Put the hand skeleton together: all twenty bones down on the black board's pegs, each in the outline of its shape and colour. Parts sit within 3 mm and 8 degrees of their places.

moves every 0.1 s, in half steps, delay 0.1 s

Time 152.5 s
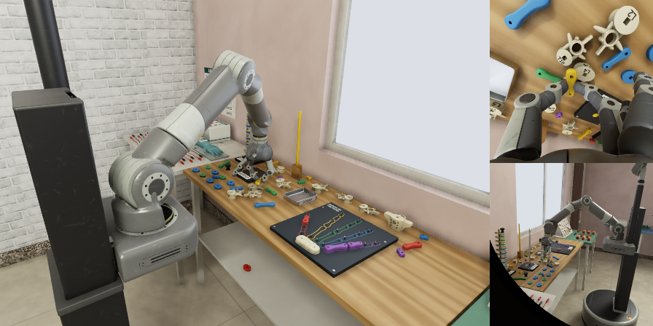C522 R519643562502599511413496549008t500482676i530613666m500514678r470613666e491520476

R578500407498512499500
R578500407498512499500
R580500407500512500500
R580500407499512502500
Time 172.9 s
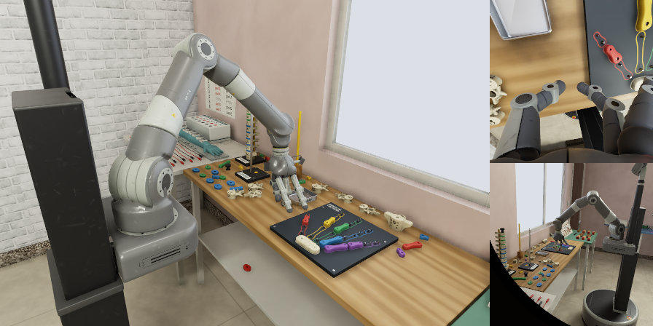C522 R528642521504599489533489406021t500477676i530625657m500521678r470625657e459512488

R426500601500502500500
R426500601500504500500
R425500603
R426502601500502500500
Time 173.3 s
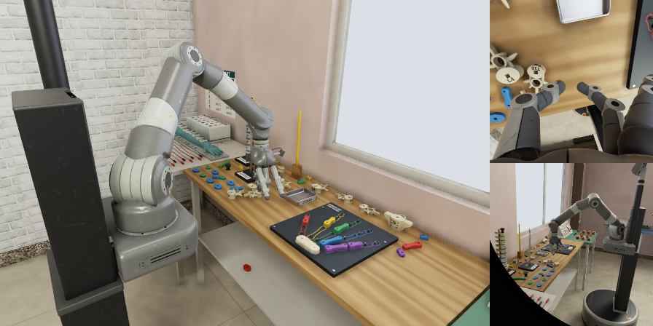C522 R511642544504599489531488406021t500477676i530625657m500521678r470625657e449518496

R426502599500504500500
R429506598
R436518586502502501500
R448532569502502501500
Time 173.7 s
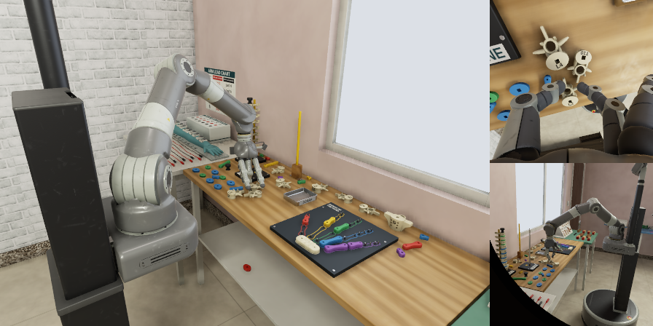C522 R496644565504599488528487405021t500477676i530625657m500521678r470625657e442528503

R469534543
R484526524
R494512508502500501500
R499504502
